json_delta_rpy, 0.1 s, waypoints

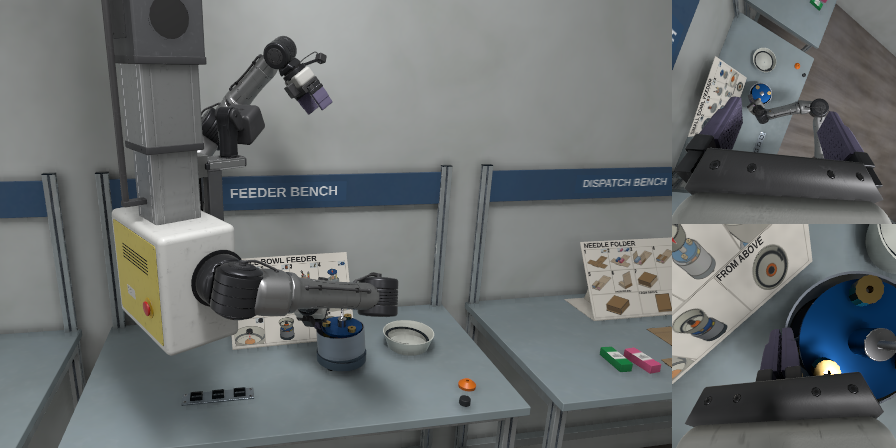R 487 56 119, 55 23 -80, 51 -85 11, 2. L 470 45 803, 50 -32 -80, -27 -94 20, 94. Base. Camera -470 -1156 922, 62 73 -29, 77 -64 2

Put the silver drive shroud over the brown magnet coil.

{"right": {"position": {"x": -0.4, "y": 0.0, "z": 0.0}, "rotation": {"roll": -0.5, "pitch": -0.3, "yaw": 0.0}, "grip": 0.09}, "left": {"position": {"x": 0.0, "y": 0.1, "z": 0.2}}, "base": {"forward": 0.4, "left": -0.3, "turn_left": 0.0}}
